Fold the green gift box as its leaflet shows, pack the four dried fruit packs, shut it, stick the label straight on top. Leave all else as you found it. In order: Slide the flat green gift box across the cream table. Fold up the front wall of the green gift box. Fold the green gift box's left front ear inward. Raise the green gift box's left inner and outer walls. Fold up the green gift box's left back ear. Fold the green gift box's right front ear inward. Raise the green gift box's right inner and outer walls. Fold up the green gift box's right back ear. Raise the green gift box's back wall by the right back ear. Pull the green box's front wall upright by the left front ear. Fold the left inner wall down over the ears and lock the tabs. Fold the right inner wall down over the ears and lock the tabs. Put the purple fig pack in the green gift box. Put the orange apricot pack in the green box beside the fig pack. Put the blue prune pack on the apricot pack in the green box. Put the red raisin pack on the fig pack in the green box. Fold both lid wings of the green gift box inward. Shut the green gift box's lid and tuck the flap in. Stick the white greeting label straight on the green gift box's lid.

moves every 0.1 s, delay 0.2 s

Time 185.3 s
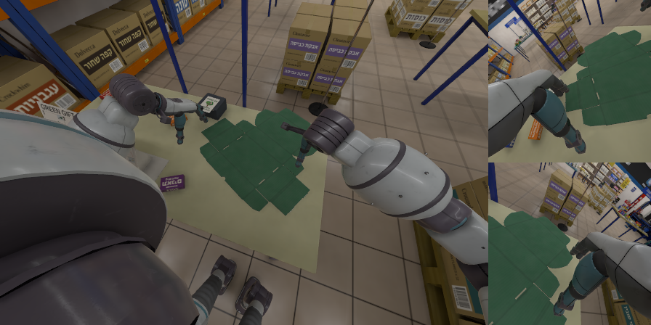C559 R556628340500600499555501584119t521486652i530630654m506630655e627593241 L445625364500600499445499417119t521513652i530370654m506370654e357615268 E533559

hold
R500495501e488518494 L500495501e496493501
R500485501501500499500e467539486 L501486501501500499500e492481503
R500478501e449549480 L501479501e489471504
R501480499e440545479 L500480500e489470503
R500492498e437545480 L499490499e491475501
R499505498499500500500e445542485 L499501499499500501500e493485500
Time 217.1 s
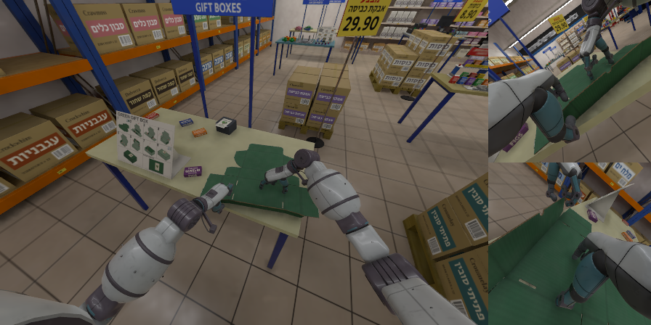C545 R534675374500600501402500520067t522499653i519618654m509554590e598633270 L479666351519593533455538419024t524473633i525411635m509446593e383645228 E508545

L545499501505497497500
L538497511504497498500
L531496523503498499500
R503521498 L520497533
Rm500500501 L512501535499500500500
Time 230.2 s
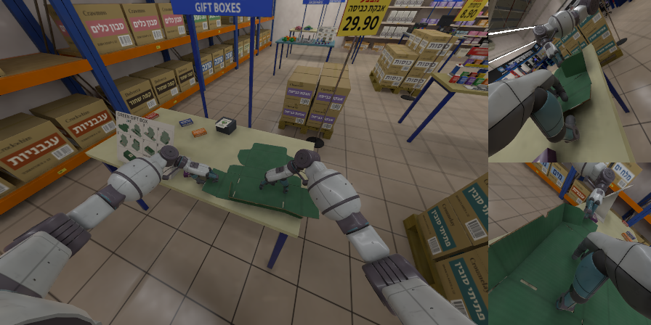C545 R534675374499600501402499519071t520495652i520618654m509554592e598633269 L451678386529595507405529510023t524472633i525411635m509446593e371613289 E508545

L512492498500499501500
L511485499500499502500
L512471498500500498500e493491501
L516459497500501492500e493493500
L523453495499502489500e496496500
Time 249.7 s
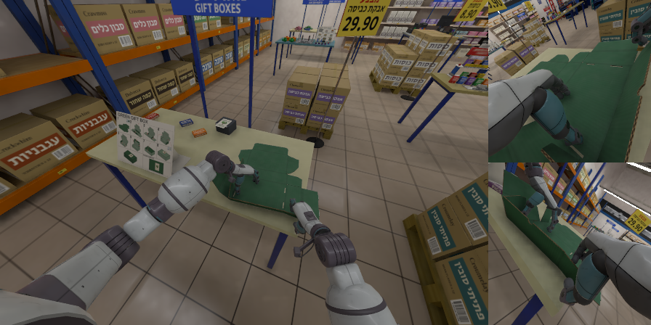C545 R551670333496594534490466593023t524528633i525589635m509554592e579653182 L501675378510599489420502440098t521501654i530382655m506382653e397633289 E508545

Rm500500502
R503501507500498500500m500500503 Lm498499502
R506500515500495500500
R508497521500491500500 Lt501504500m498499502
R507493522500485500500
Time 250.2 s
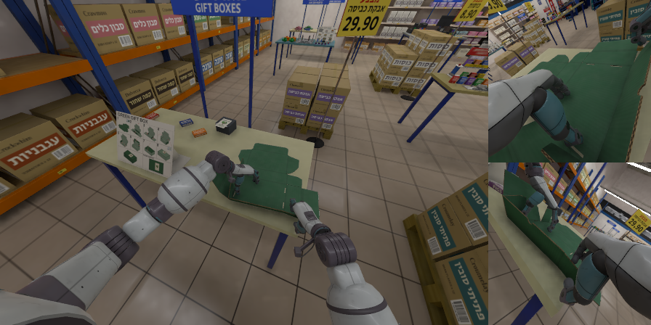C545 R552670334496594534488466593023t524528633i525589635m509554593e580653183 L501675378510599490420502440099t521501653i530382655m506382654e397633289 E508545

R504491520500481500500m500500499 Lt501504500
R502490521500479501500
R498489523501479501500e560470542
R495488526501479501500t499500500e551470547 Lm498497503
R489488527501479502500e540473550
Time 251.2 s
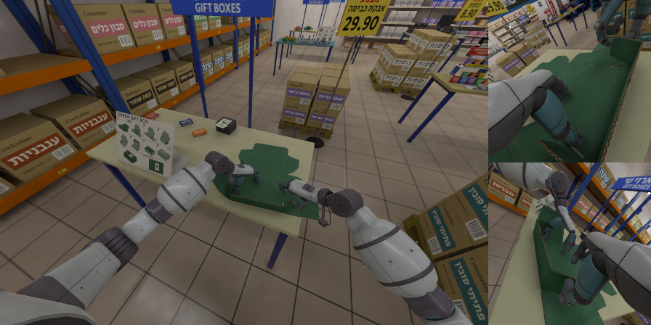C545 R545662354475593527435463567024t524527634i525589635m509554593e624633221 L501675378511599491420503441101t521503653i530382655m506383655e396633288 E508545

R466503502500479501500
R467506496499479501500
R471508491499480500500 Lt501502500m498495501
R474508488499482500500
R480509487499486500500 Lt500501500m498494501
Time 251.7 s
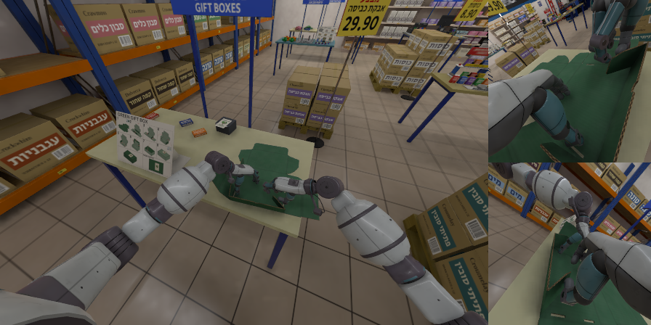C545 R528662355466593516416462539023t524528633i525589635m509554593e621632239 L501675378511599491420503441100t522503653i530382655m506383655e397633288 E508545

R485508487499489500500
R495504496
R507497509500500500500t501500501 Lm497494501
R521493517499503500500
R530491517
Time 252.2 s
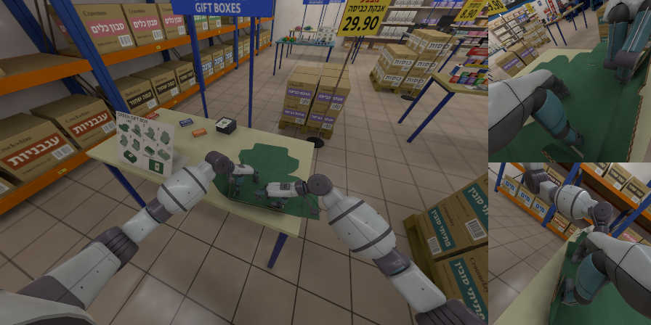C545 R521664349464593510410463522023t524528633i525589635m509554593e618633244 L501675378510599490420503441100t521502653i530382655m506382655e397633289 E508545

R534492512
R532493506
R527494500500500500500 Lt501502499
R520493497
R517487497
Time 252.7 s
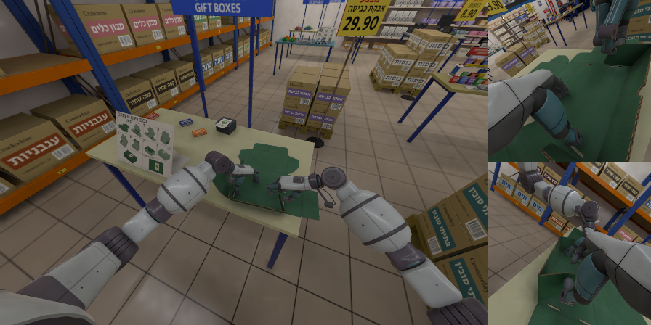C545 R536660354464593510411463525023t524528634i525589635m509554593e623628245 L501675378511599490420503441100t521502653i530382655m506382655e397633289 E508545

R518476500500500501500
R528478502500500502500
R543495503500500503500 Lm498494500
R554511503500500504500
R559517503500500504500
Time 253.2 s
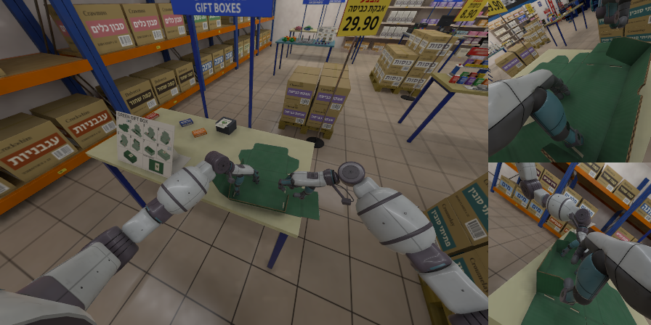C545 R547651353463592511411461524023t524528634i525589635m509554593e629624241 L501675378511599490419503441100t521503653i530382655m506382655e397633288 E508545

R558517503501500504500 Lm498494501
R557518503501500504500 Lt501501501
R549523502501500504500
R538530502501500505500 Lm498494502
R525538501501500505500
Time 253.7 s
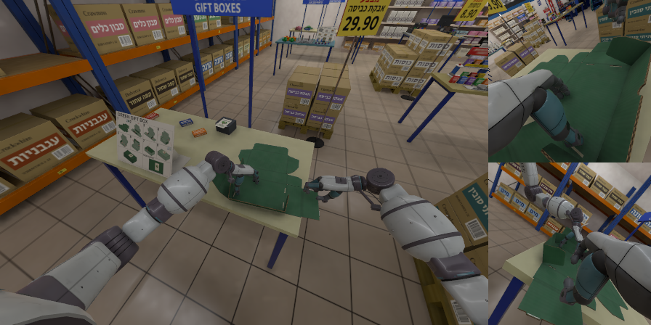C545 R576658353455589513415454524023t524528634i525589635m509554593e633622235 L501675378510599490419502441100t521502653i530382655m506381654e397633289 E508545

R514542500501500505500
R506534501501500504500e489509503 Lt500499500i500502500m499499501
R502519501e495504503 Lt500493501i500505501m500502501
Re500499502 Lt500488501i500508501m500505500
hold
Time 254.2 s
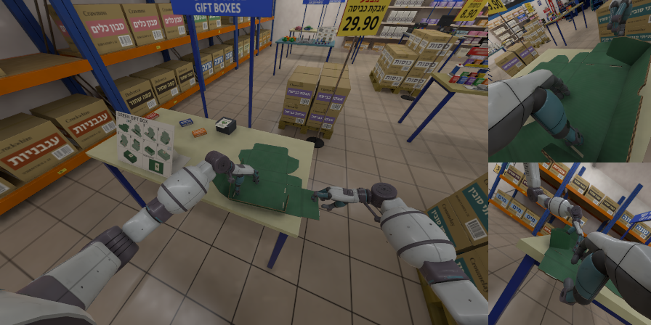C545 R585674353447584515419445522023t525528634i525589635m509554593e628627234 L501675378510599490420502441099t521502654i530383655m506382654e397633289 E508545

Lt500489501i500503500m499504501
R499502502499500500500 Lt500491501m499504501
Lt500494500i500498499m499503501
R500507502500500501500 Lt500497500i500496499m499502501
R500516501501500503500 Lt500498500i500495499
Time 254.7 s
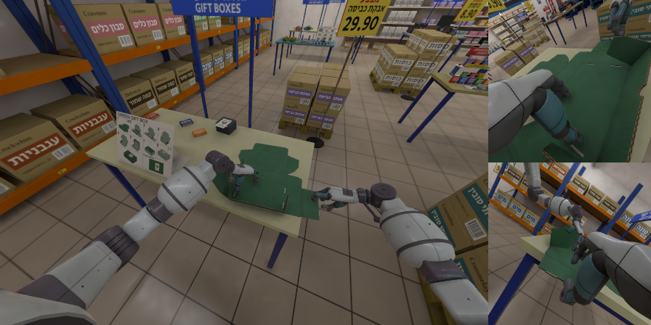C545 R585675353448584515419446522023t525528634i525589635m509554593e628627235 L501675378510599489420501440094t522500654i530389656m507381653e397633289 E508545

R496522502501500504500 Lt500499500i500496500m499501501
R488518504500500503500
R481510507500500502500 Lt500499500
R477505508 Lt500499500i500499500
R480497507500500499500
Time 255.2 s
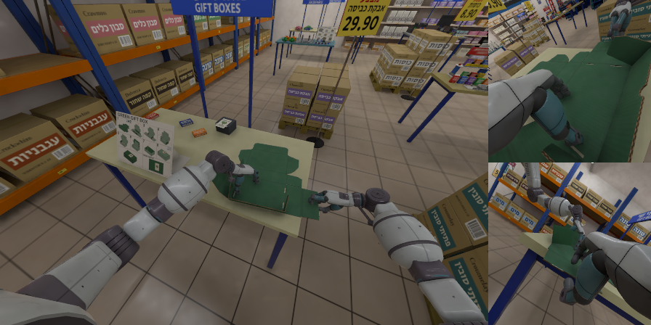C545 R581681353444581516422442522023t525528634i525589635m509554593e624630236 L501675378510599490420501440098t522501653i530384655m507382653e397633289 E508545

R487486505499500497500
R494475503499500495500e515489497 Lt500500501
R494470502498500493500
R490466503497500491500
R485461505497500490500t499500499
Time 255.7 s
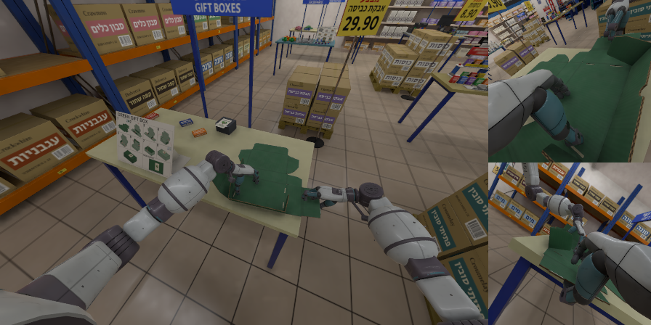C545 R574675355448584515419445522023t525528634i525589635m509554593e624630237 L501675378510599489420501440098t522501653i530383655m507382653e397632289 E508545

R478459507497500491500 Lt500497500i500501500
R472459509498500492500 Lt500494500i500503500m499502501
R465462511 Lt500493500i500504500
R459464513500500500500 Lt500495500i500502500
R453472514500500503500e488503522 Lt500497500i500499500m499502501
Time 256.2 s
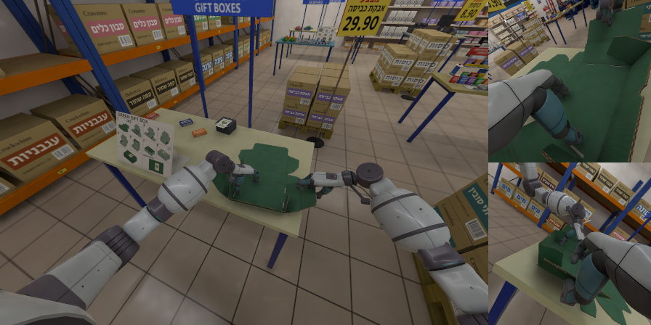C545 R565655358462592511412460524024t524527633i525589635m509554593e631622240 L501675378509599489420501440097t522501654i530385655m507382653e397632289 E508545

R450480516e484505524 Lt500498500m499502502
R448491516e480507525 Lt500499501i500498500m499501502
R449499516500500500500t501501500 Li500498500
R454510514500500498500
R463521512499500497500 Lt500499500
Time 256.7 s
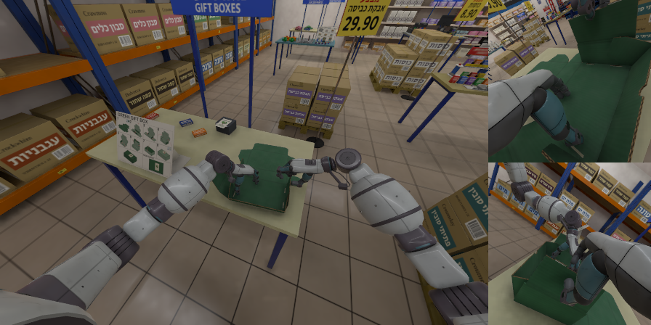C545 R541644365460591511412459524024t524527633i525589635m509554593e625623252 L501675378510599490420502440098t522501653i530384655m507382653e397633289 E508545

R474527509499500496500
R484527506499501495500t500501500
R496515502
R510496499500500501500t500499501
R525482495501500504500
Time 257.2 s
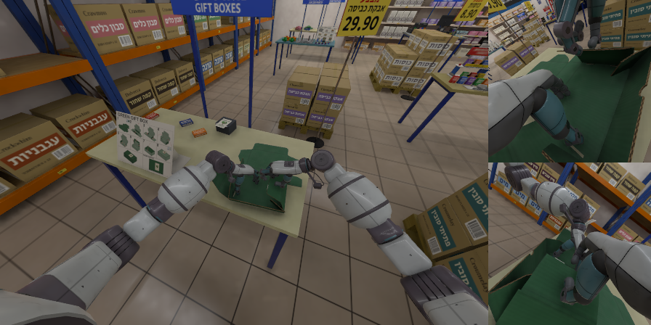C545 R527654369467594510410465525021t524530632i525589635m509554593e616627261 L501675378510599490420502440098t522501654i530383655m507382653e397633289 E508545

R538480491501500505500t500498501 Lt499500500
R547487488501500504500t500498501
R552495488 Li500499500
R552506488t500499500
R551516488499500499500 Lm499500501
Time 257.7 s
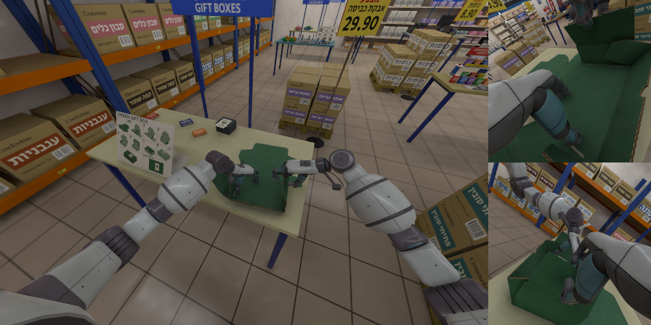C545 R542646364462592511412460525023t524528633i525589635m509554593e623624254 L501675378510599490420502440098t522501653i530383655m507382653e397633289 E508545

R540509492
R523485501498500498500e515485500
R513472517498499496500m500501501
R515479537497499492500
R520498550496500490500
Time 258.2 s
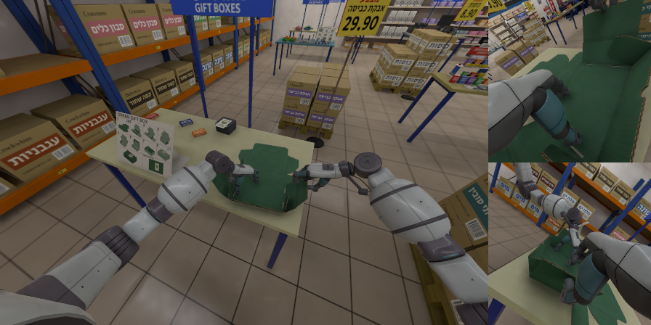C545 R561644360463592511411461525024t524527633i525589635m509554593e632619245 L501675378510599490420501440099t521501653i530382655m506382653e397633289 E508545

R523506556497500489500 Lt500501500
R522516552497500489500
R518529545497501490500m500499500
R513543535498501491500
R509552525499500491500
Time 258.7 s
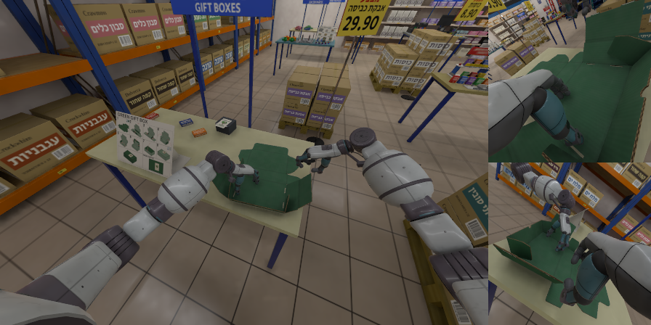C545 R572645383478597505406478526024t524527633i525589635m509555593e627611267 L501675378510599490420501440099t521501653i530382655m507382653e397633289 E508545

R503555514499500493500
R498556504499501495500e487510503
R494549499500501497500e491512497
R495538498
R496528499
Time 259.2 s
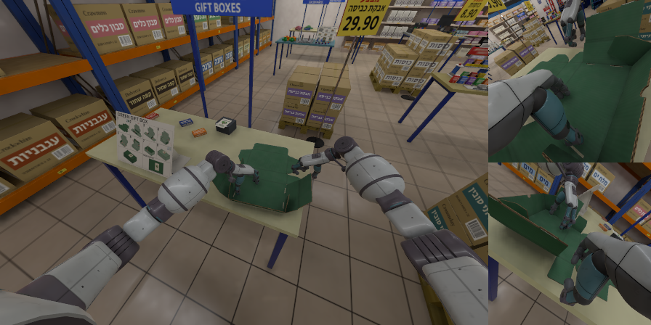C545 R575670391489599502404489527024t524527633i525589635m509554593e618612278 L501675378510599489420501440099t522501654i530382655m507382653e397633289 E508545

R497520501
R498514501
hold
hold
R500506501
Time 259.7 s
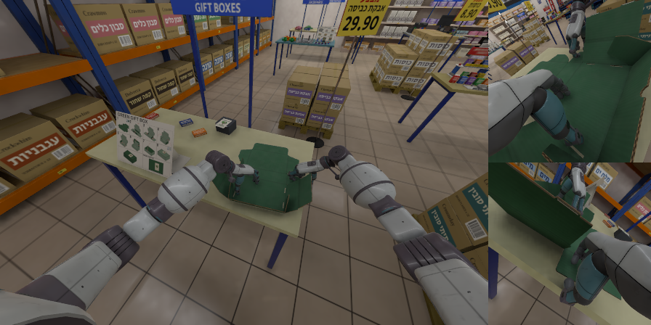C545 R573680391490599503404489527023t524528633i525589635m509554593e614616277 L501675378510599489420501440099t521501654i530382655m507382653e397633289 E508545

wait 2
R498505503
R496504504t501500502
R494504505
R492504504
R490504504
R490504504
